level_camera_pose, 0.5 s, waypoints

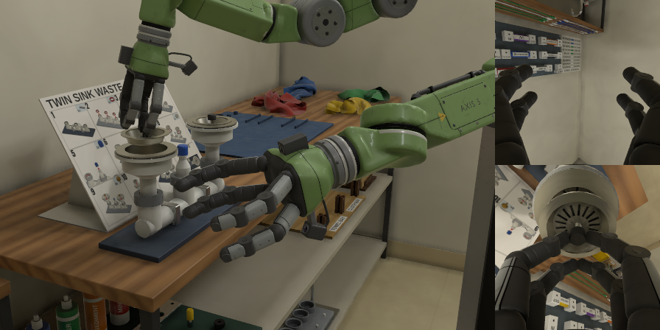R -206 251 1030, -24 97 -11, 41 0 -91, 14, tips 18 -14 147, 18 16 147, -18 6 144, -18 -6 144. L -43 246 584, -89 26 -39, 40 0 -92, 104, tips 18 60 147, 18 -60 147, -18 -60 147, -18 60 147. Base. Camera 492, 0 31 95, 100 0 0
R449563507476597489541500409014t500500500i500500500m500500500r500500500 L489561396411526461540500408104t500500500i500500500m500500500r500500500 B500500500

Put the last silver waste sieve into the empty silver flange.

R448563508476597489541500409001t500512495i500482493m500491496r500509496 Lt500499500
